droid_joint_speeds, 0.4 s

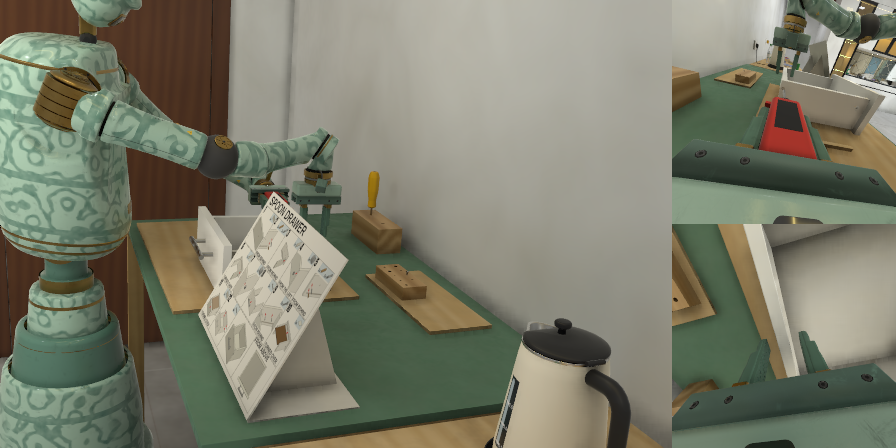R joints 75 1 -62 47 94 -117 -24, 591 -62 109, -3 -2 -100, -98 -21 3, 41. L joints 41 42 -50 54 -51 88 -139, 523 236 93, 22 -98 -3, -98 -22 1, 42. Torso joints 342. Base. Camera 378 -1788 644, 15 95 -28, 99 -13 7

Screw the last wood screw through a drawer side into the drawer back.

[0.18, 0.02, 0.07, 0.10, 0.33, -0.37, 0.29, 0.62, 0.10, 0.46, 0.01, 0.67, -0.08, -0.47, 0.71, 0.71, 0.000, 0.000, 0.000, 0.000]
